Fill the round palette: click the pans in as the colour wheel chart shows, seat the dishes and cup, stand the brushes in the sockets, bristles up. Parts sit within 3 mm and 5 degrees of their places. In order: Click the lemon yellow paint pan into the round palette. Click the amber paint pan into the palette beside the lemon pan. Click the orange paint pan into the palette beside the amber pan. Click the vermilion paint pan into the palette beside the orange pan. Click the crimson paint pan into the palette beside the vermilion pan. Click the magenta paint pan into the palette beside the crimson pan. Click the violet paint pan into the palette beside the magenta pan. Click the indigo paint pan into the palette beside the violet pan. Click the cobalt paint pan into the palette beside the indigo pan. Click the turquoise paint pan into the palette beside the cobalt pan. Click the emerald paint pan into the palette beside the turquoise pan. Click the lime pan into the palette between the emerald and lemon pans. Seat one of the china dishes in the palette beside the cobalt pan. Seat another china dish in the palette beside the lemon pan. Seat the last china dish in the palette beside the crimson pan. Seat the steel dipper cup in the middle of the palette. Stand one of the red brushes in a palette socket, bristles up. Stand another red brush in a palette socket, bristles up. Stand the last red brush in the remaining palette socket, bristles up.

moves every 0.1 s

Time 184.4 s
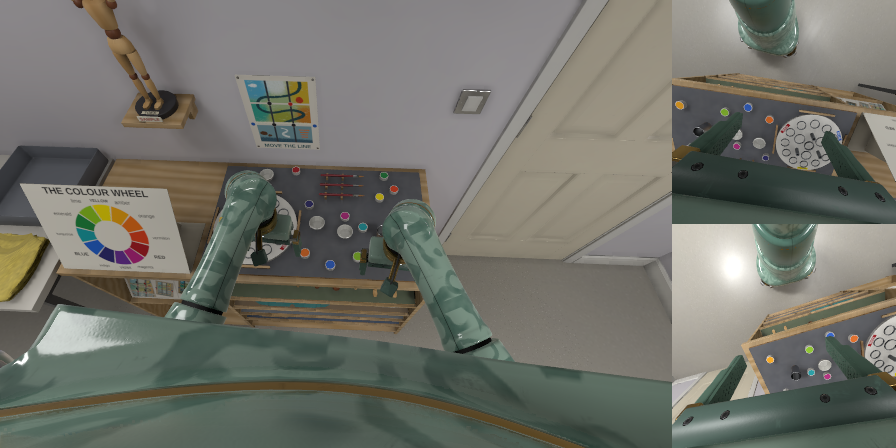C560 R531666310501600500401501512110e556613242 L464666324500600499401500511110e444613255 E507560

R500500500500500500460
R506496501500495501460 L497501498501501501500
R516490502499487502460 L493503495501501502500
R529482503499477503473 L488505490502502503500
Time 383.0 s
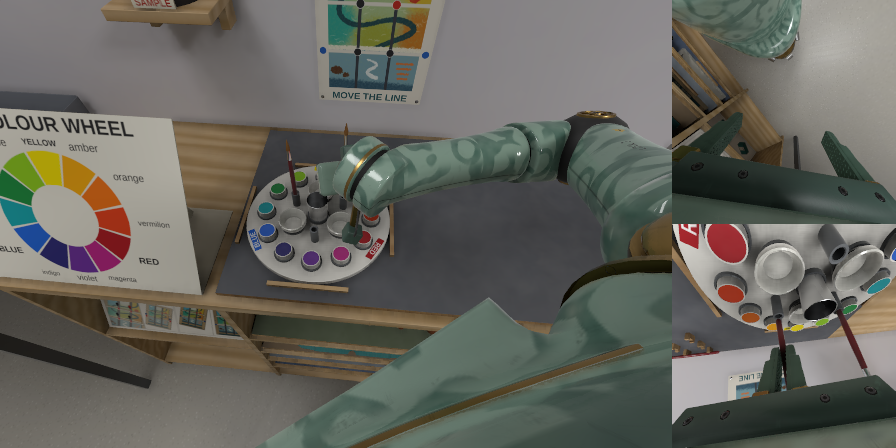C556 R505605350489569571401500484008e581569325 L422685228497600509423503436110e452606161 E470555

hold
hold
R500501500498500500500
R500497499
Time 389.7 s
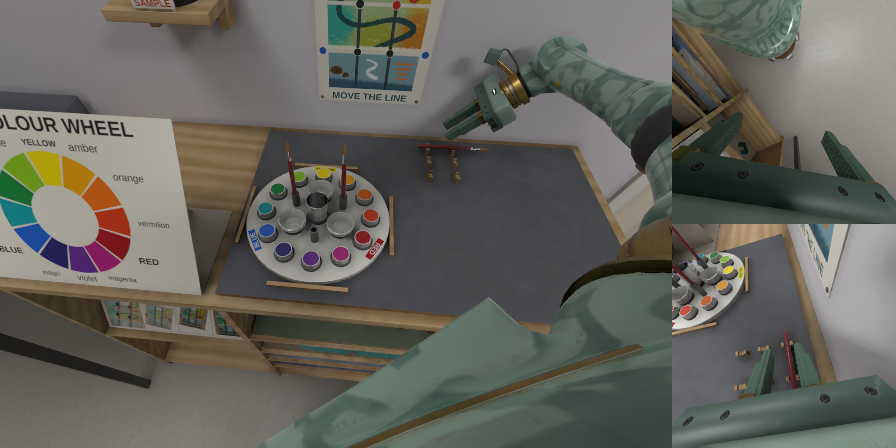C556 R564615392430571506509501600029e600560318 L422685227497600509423503436110e452606161 E470555

R499514499e496511499
R499509499
hold
hold
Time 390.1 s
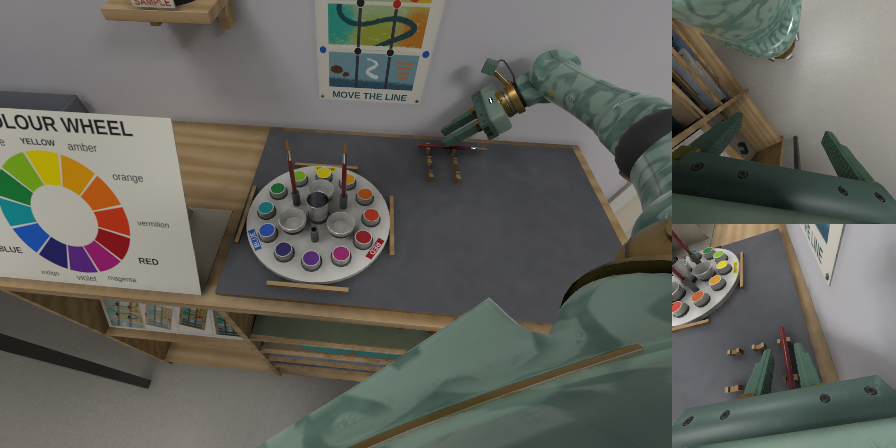C556 R564619392429571507510501600029e598563318 L422685227497600509423503436110e452606161 E470555

hold
hold
hold
R499506499501500500500
R498513499
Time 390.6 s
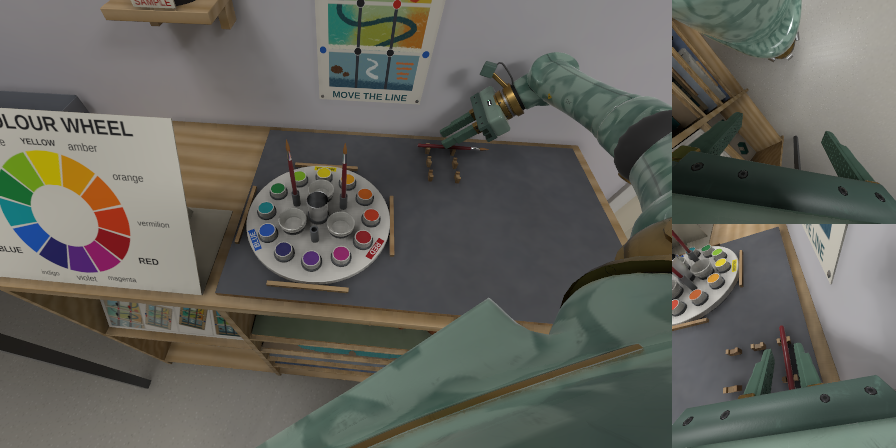C556 R564621392429571507510500600029e598563318 L422685227497600509423503436110e452606161 E470555

R498514499
R500511500e493509500
R500507500e494507500
R500505499
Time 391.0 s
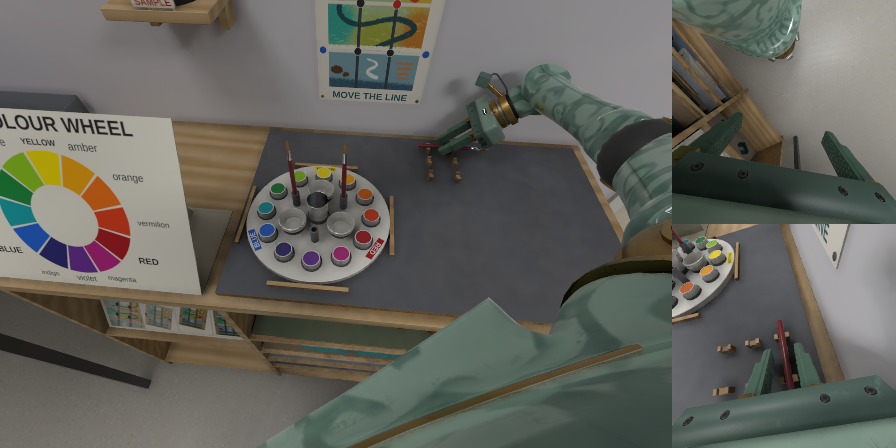C556 R563625392429571507510500600029e595567318 L422685227497600509423503436110e452606161 E470555

hold
hold
R500499500500500500471
hold
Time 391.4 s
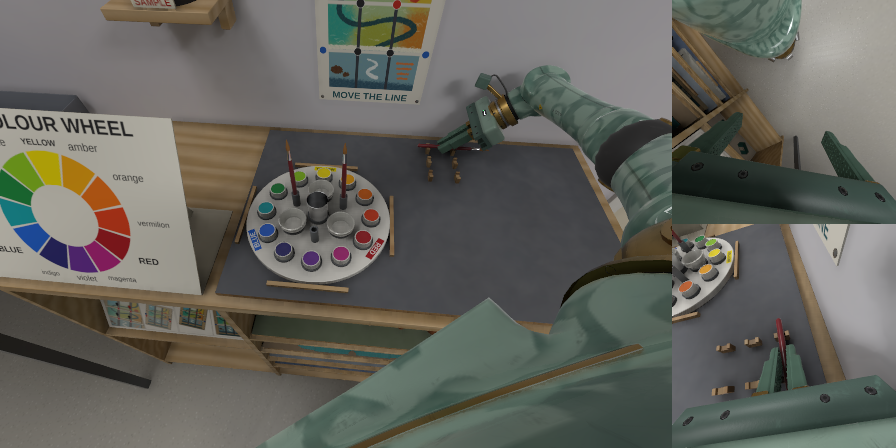C556 R563626392429571507510500600008e595567318 L422685227497600509423503436110e452606161 E470555

hold
hold
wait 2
R500488499500499497500
R500477496500497493500
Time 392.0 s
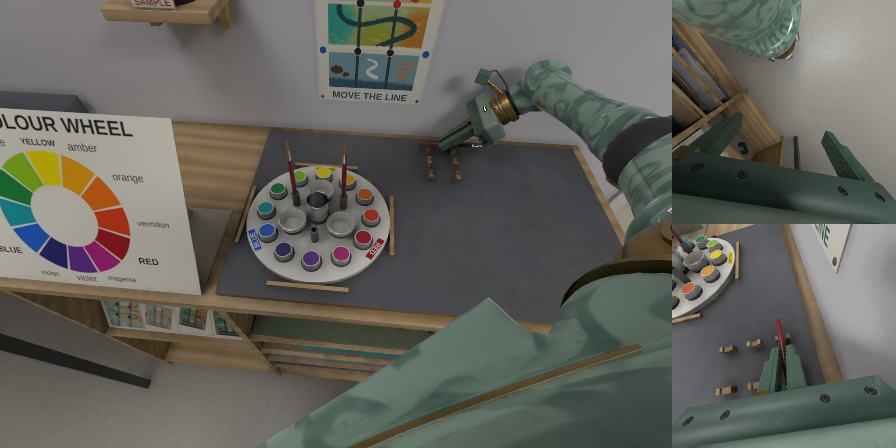C556 R563622391432573506509499600008e596566318 L422685227497600509423503436110e452606160 E470555

R499473487500492487500
R496475479499489483500
R494478476500487481500
R492481476501485481500
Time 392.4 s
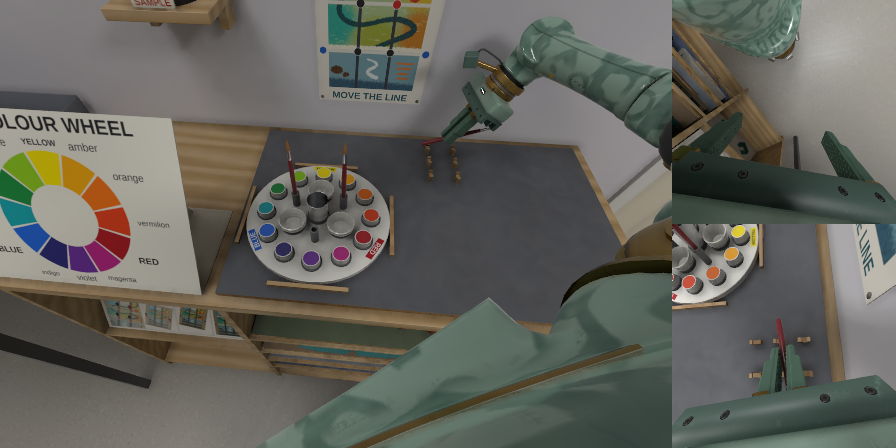C556 R561612383453588497491499600008e605556315 L422685227497600509423503436110e452606161 E470555

R489483477502483482500
R487485479503483484500
R485487480504483485500
R484489480504482485500
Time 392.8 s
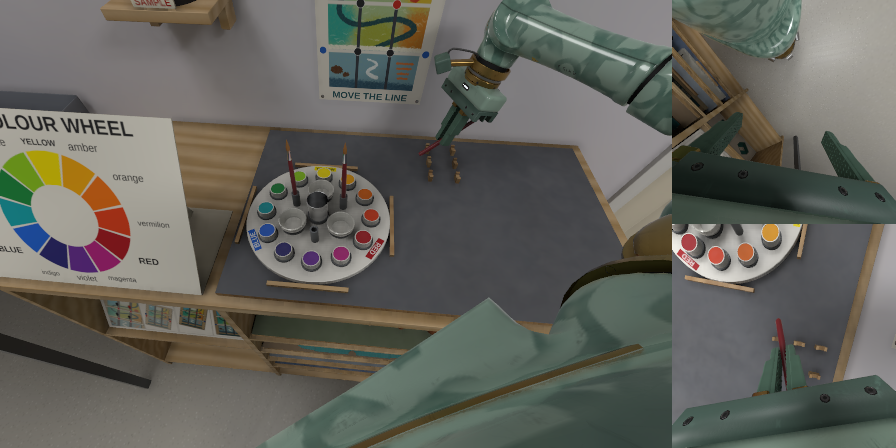C556 R555606373478597493466499594008e606552315 L422685227497600509423503436110e452606161 E470555

R482490481505481486500
R481490482506480488500
R480491482506480489500
R480492482507480490500
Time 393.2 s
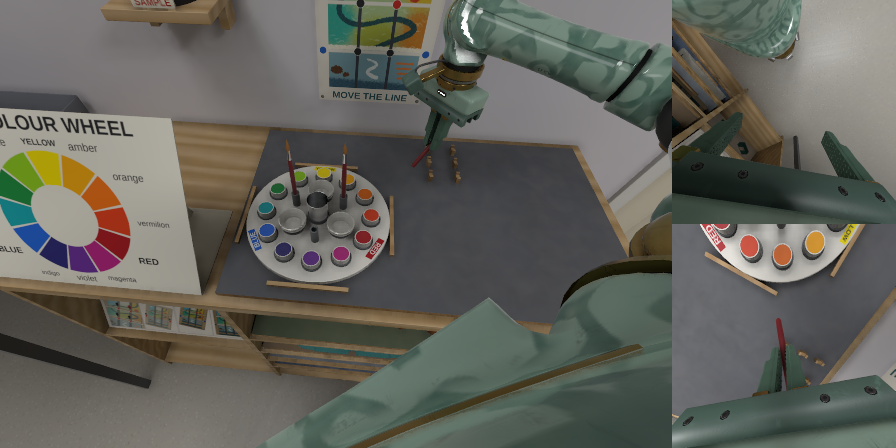C556 R546602365498600499439499579008e603552318 L422685227497600509423503436110e452606161 E470555

R478493482507479491500
R478494483507479492500
R478495483508480493500
R478495483509479494500
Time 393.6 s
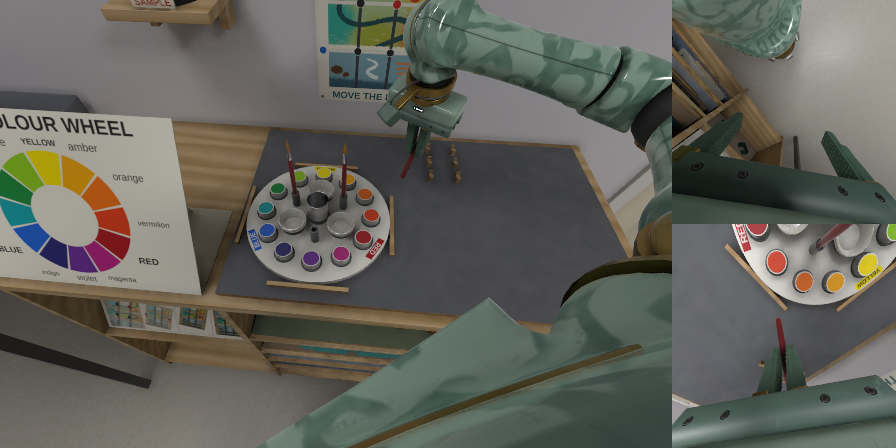C556 R537600357508599513417500556008e598554321 L422685227497600509423503436110e452606161 E470555

R479495483508478495500
R479495484508479496500
R478496484508479497500
R478497484508478498500
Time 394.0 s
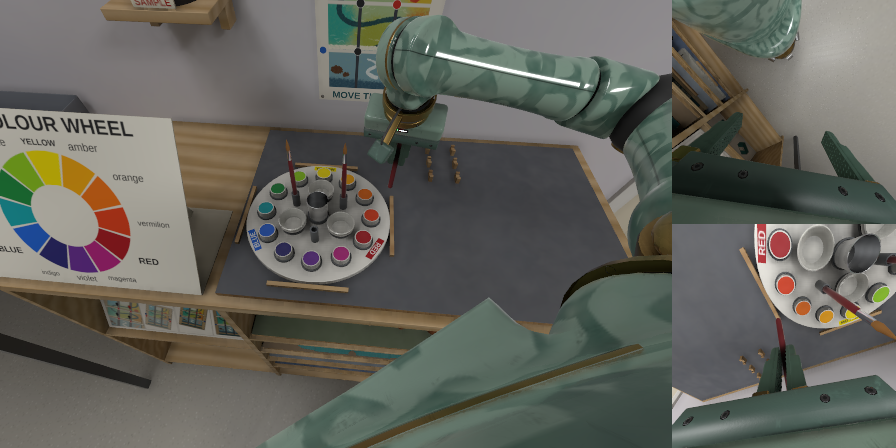C556 R527598350507596528403500525008e594556324 L422685227497600509423503436110e452606161 E470555

R479497485508478499500
R480497485508478499500e493512500
R480497485507478500500
R481498485507478501500
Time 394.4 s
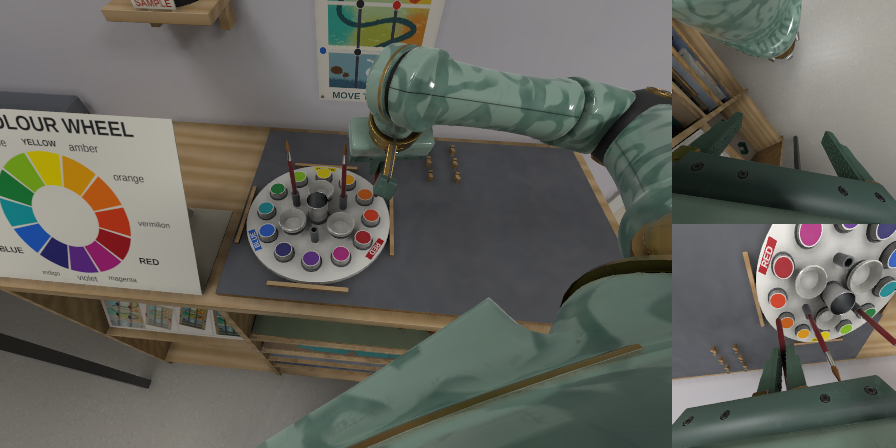C556 R518597344496591540400500491008e590561324 L422685227497600509423503436110e452606161 E470555

R482498486507478502500
R482498487507477502500
R482498487507477502500
R483498487506478503500
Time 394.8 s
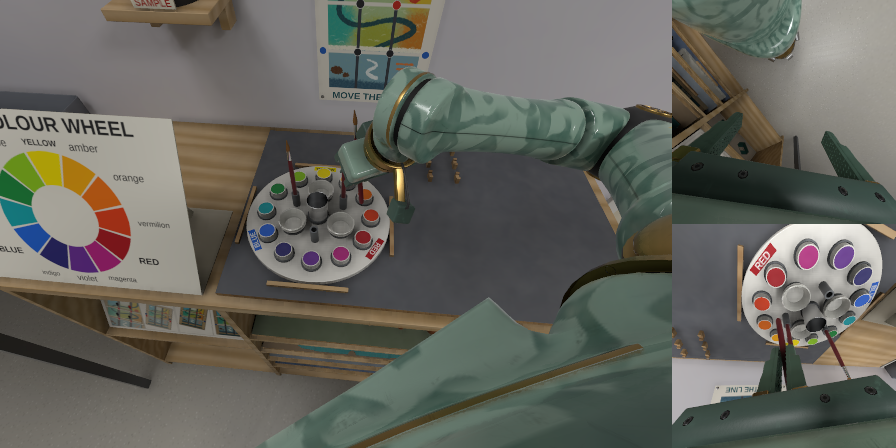C556 R510596338479586545410501457008e591565322 L422685227497600509423503436110e452606161 E470555

R484499488505477504500
R484499489505477504500
R484499490504477504500
R485500491504477504500
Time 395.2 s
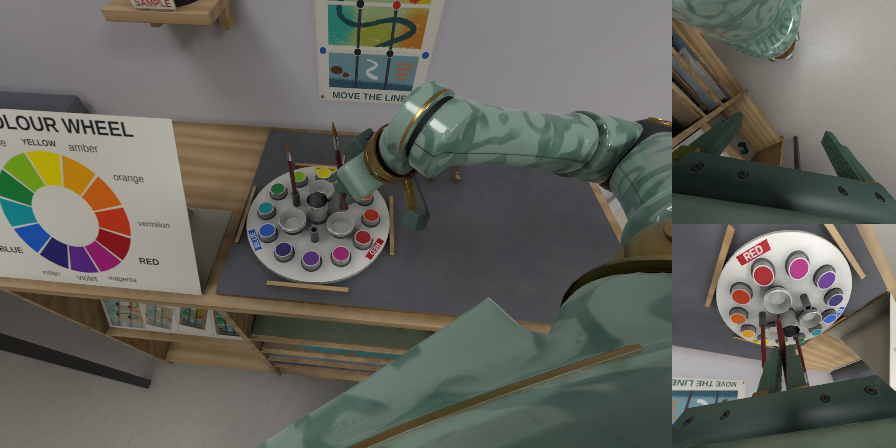C556 R502596334459582540431500428008e594567319 L422685227497600509423503436110e452606161 E470555

R486499491504477505500
R488498491503477505500
R487499492502477505500
R487500493502477505500
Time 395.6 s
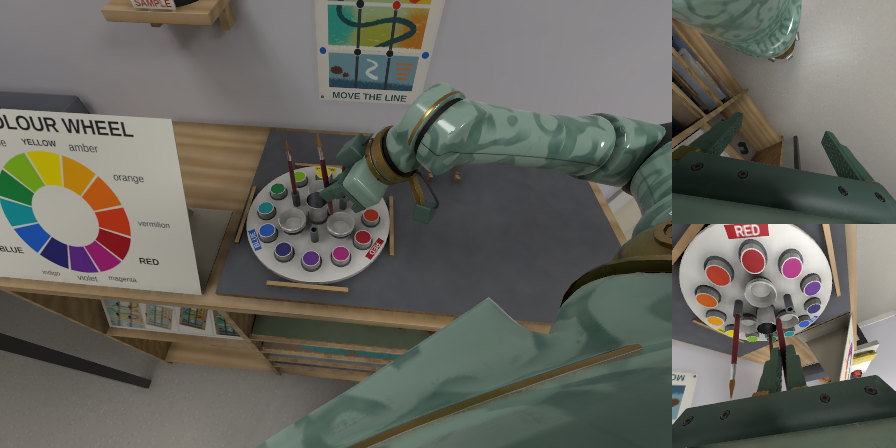C556 R496596330441577526460500408008e599566316 L422685227497600509423503436110e452606161 E470555

R487500494502477506500
R488500495501477505500
R489501496500477505500
R490503498500479505500
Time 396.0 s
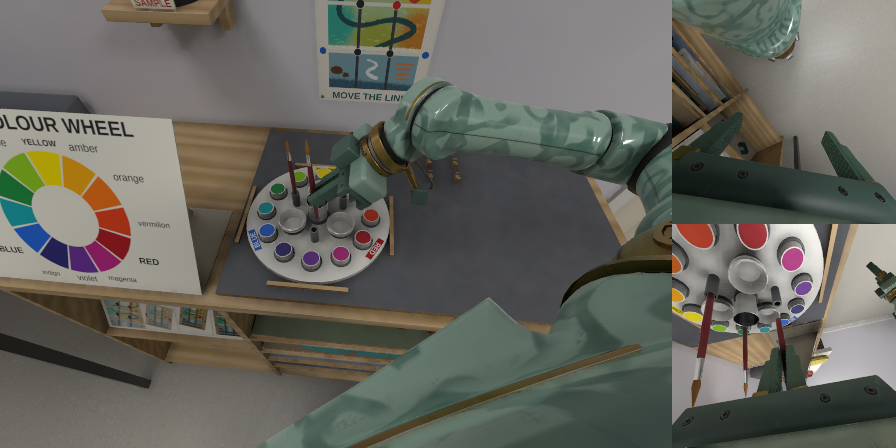C556 R491597328430572504494500400008e600565315 L422685227497600509423503436110e452606161 E470555

R494509499500487503500
R498515499
R500512499
R501507500
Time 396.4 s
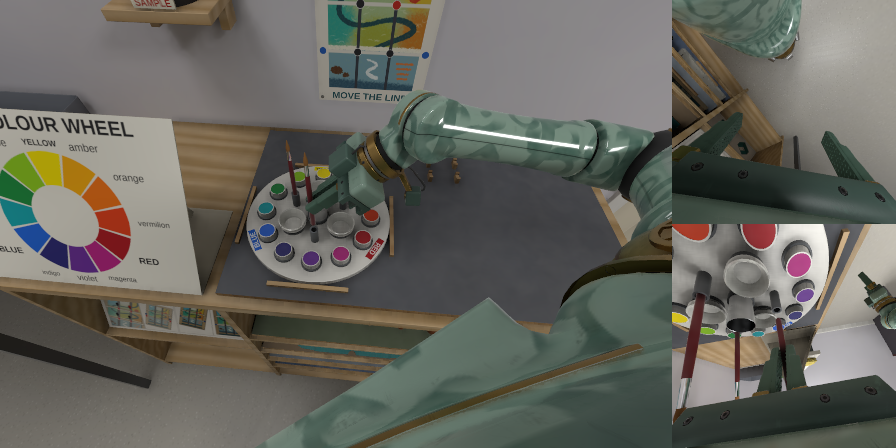C556 R490602328429570498502500400008e600568315 L422685227497600509423503436110e452606161 E470555

R500503500
hold
hold
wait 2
R501503500
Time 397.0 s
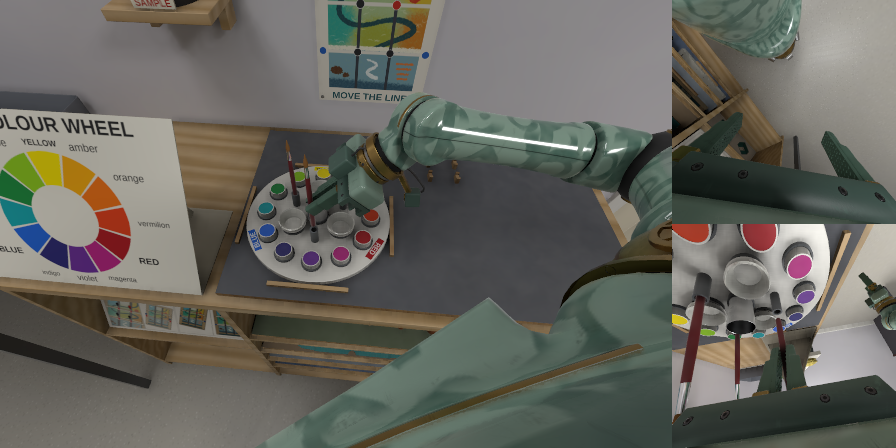C556 R490602328429570499502500400008e599568314 L422685227497600509423503436110e452606161 E470555

R502506499
R501507499
R501506500
R500505500
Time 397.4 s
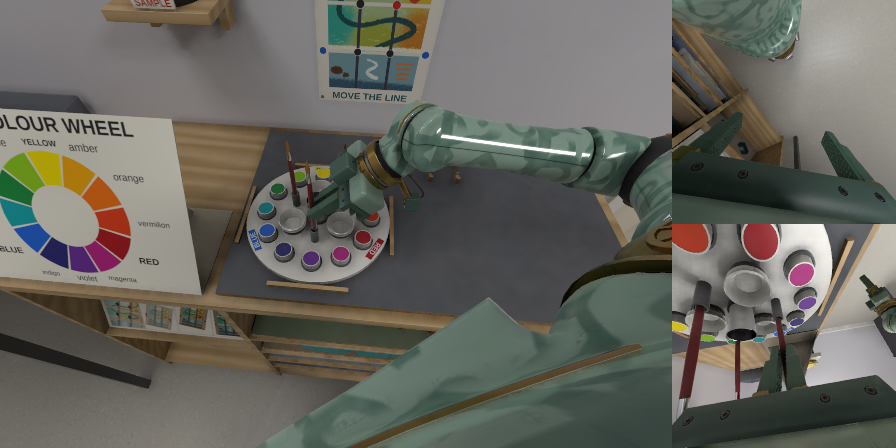C556 R490605328429570499502500400008e600569314 L422685227497600509423503436110e452606161 E470555

R500504500
hold
R500501499
hold
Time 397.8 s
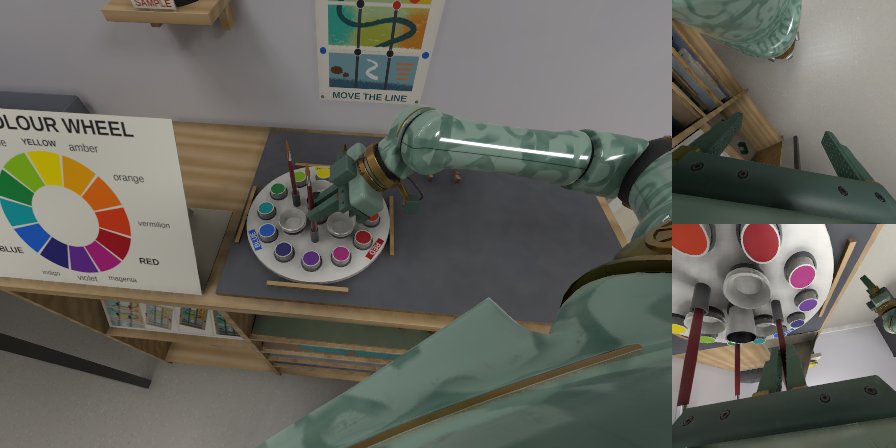C556 R490606328429570499502500400008e600570313 L422685227497600509423503436110e452606161 E470555

hold
R501506500
R501512500
R500514500
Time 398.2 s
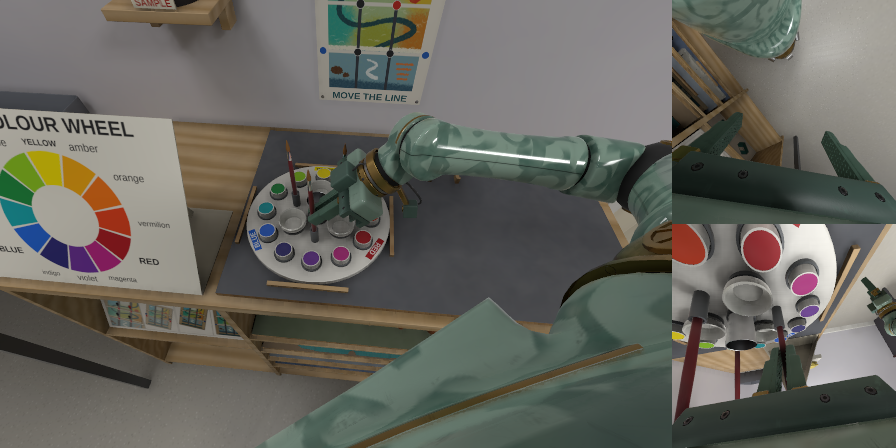C556 R490610328429570498502500400008e600571313 L422685227497600509423503436110e452606161 E470555

R500512500501500499500
R500509500
R501505500
R501502500
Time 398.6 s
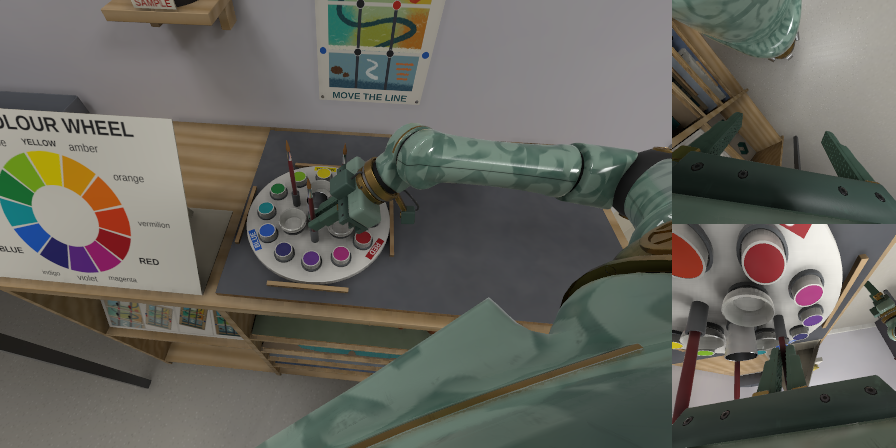C556 R490614327429571499502501400008e599573312 L422685227497600509423503436110e452606161 E470555

hold
hold
hold
R500500500500500500518
hold
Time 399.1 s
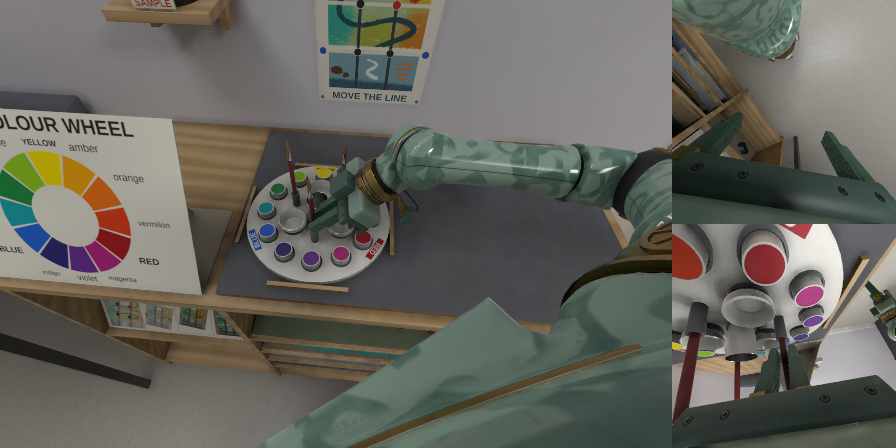C556 R490614328429571499502500400025e599573312 L422685227497600509423503436110e452606161 E470555

hold
hold
hold
hold
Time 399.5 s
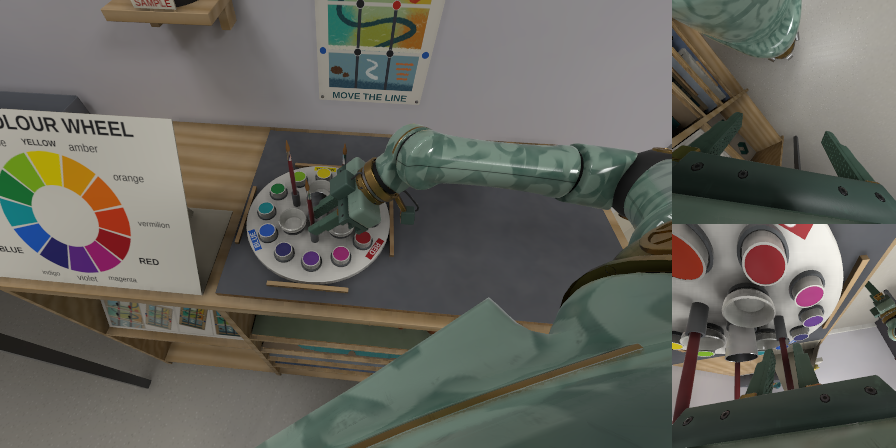C556 R490614328429571499502501400026e599573312 L422685227497600509423503436110e452606161 E470555

hold
hold
hold
hold
